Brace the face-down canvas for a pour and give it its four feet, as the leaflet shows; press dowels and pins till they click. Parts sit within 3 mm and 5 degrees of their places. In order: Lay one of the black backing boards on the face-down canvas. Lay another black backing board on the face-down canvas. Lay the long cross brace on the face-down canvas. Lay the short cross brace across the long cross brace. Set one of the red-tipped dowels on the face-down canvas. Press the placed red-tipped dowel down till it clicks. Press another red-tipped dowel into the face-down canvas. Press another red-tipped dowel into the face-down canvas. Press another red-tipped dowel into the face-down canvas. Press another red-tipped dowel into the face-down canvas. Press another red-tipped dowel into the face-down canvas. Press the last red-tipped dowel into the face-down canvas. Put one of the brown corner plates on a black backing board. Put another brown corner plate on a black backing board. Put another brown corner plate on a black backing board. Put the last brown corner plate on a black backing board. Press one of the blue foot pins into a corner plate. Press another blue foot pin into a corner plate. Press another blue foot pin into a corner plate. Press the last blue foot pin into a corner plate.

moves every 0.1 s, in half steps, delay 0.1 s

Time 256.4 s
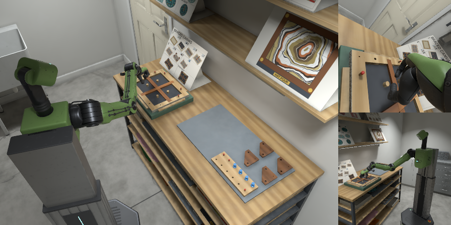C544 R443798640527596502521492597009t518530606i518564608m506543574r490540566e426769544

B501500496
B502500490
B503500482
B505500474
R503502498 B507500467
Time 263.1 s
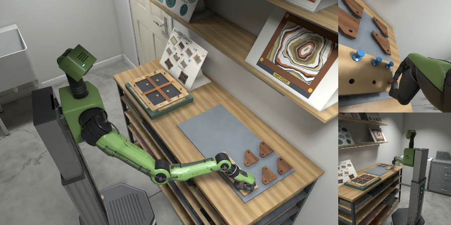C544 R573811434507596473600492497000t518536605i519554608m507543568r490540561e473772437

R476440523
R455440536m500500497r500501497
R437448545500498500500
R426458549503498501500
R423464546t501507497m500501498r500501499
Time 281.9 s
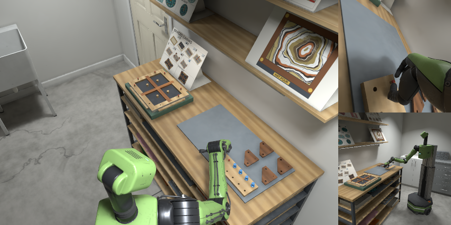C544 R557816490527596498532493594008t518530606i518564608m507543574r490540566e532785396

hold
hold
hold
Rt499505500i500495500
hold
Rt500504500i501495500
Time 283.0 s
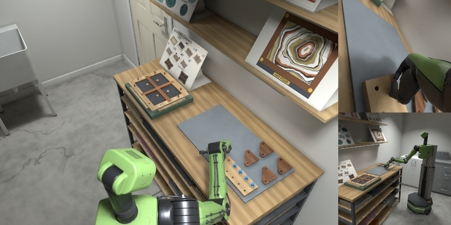C544 R557817490527596499532492595000t517535607i519555608m507543574r490540566e532785396

Rt501505497i501495497m500500497r500500497
Rt501507496i501494496
R500496500m500500497r500500497
R500488500t500507497i501493497m500500497r500500497
R500476500m500500497
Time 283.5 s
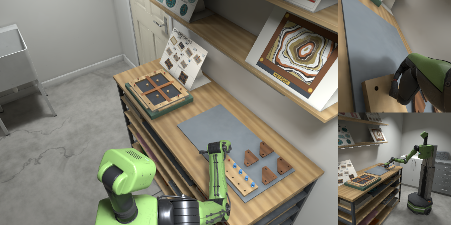C544 R557816490527596499532492594000t518536605i519554607m507543571r490540563e532785396

R498466501m500500497r500500497
R501456504500500497500t501507497m500500497r500501497
R503446510500500497500
R510444525499502498500m500500497r500501498
R524446548498504501500
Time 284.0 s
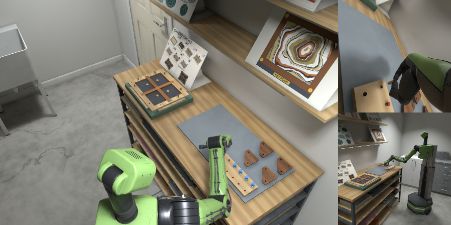C544 R558803493529596499532492594000t517536606i519554608m507543566r490541558e533781401

R528450560500504503500m500501498r500501498
R527450561
R520460543501500502500
R507480518m500501499r500501499
R501494502
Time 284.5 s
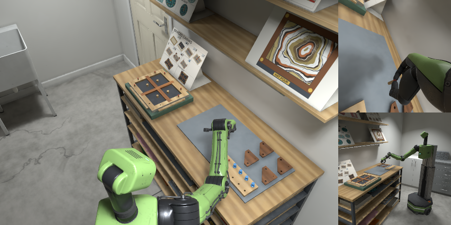C544 R564793505527596498534493594000t517536606i519554608m507544564r490542556e533770414

hold
hold
hold
B501500501
B505500508
B513500520
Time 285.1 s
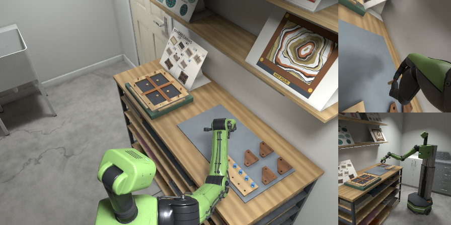C544 R564792505527596498534492594000t517536606i519554608m507545563r490543555e533770415

R497502505 B522501534
B530501546
R495504506 B537502555
B542502563
B546503569
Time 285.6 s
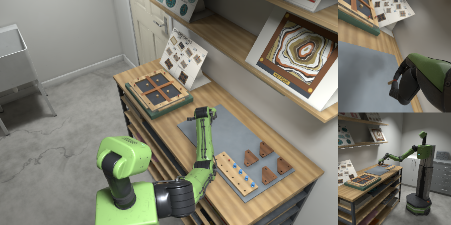C544 R537792533527596502520492598000t517536606i519554608m507545563r490543555e520770438

B547503571
R496500502 B546503570
B543502566
B539502560
B532502551
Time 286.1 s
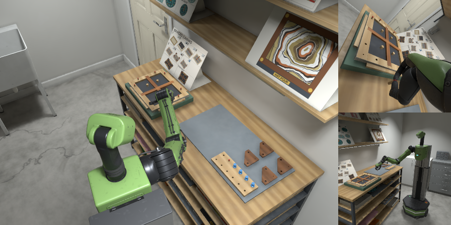C544 R475793576525596510491492599000t517536606i519554608m507545563r490543555e482770482

B525501539
B516501524
R506496497 B507500511
R508496497
hold
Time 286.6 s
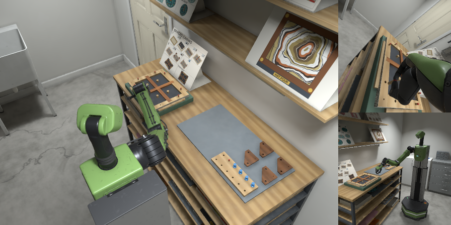C544 R449793586524596512481492598000t517536606i519554608m507545563r490543555e470770492

hold
R496502501
hold
hold
hold
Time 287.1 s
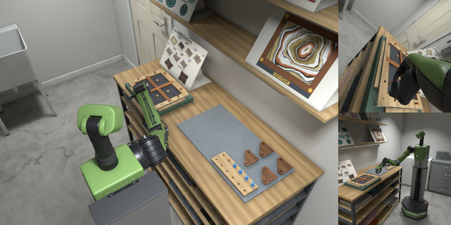C544 R450793586524596512481492598000t517536606i519554608m507545563r490543555e470770492

hold
hold
R507512531500502502500
R514526557503502504500
R511536547
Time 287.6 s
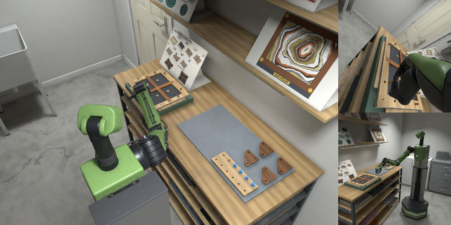C544 R451794590523596512482492598000t517536606i519554608m507545563r490543555e468766495

R505540523
R503524508
hold
R500500500
hold
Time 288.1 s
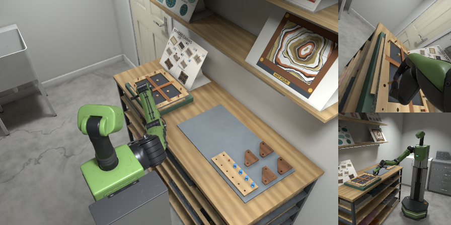C544 R452801595522597513482491598000t517536606i519554608m507545563r490543555e467765495

R500502500500500500500
R500508498
R502514498
R502514498
R500510500
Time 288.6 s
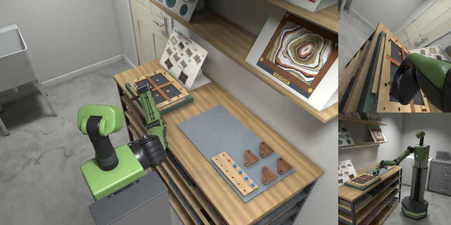C544 R452802595522597513482491598000t517536606i519554608m507545563r490543555e468765495

R500510500
R500508500
R500508500
R500508500
hold
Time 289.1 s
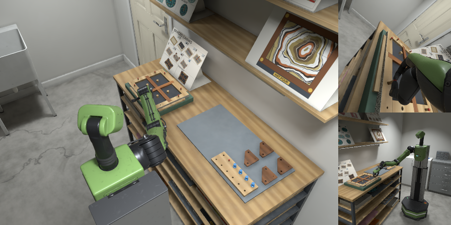C544 R453805595522597513482491598000t517536606i519554608m507545563r490543555e468766495

R500502500500500500500
R500502500
hold
Rt502509496i502491494r500500501
R498506498t503515492i503486490m500500501
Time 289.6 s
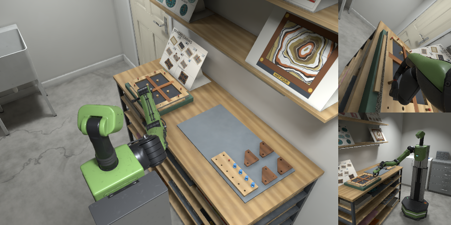C544 R453805595522597513482491598000t517536606i519554608m507545563r490543555e468766495

R498510498t504518490i504483488
R500512498t504519489i504482487
R500516498m500500499
R500518500r500500499
R502522500
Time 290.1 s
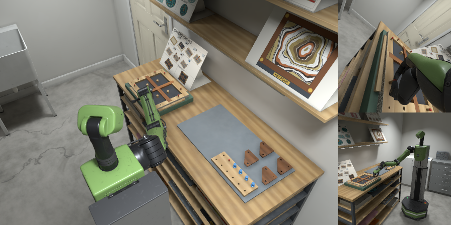C544 R452806595522597514482490598000t517536605i519554607m507545563r490543556e467766495

R502526498
R504528497498498498500
hold
hold
R502514498
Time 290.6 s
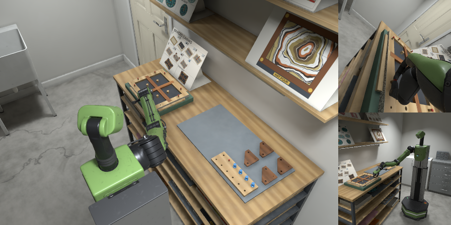C544 R452808595522596514481490598000t517536605i519554607m507545563r490543555e467766494

R500508498
R498504500
R498502500
hold
hold
